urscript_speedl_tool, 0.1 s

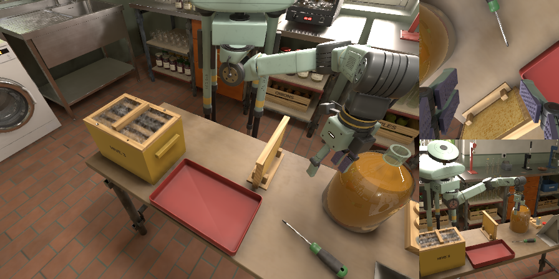R 282 422 327, 0 100 1, -96 0 -29, 70. Base. Camera 686, -1 71 71, 100 1 0

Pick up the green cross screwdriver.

speedl(in_tool([0.168, 0.034, 0.140, 0.02, 0.00, -0.53]), a=5)
rq_move(107)
set_base([0.000, 0.000, 0.00])
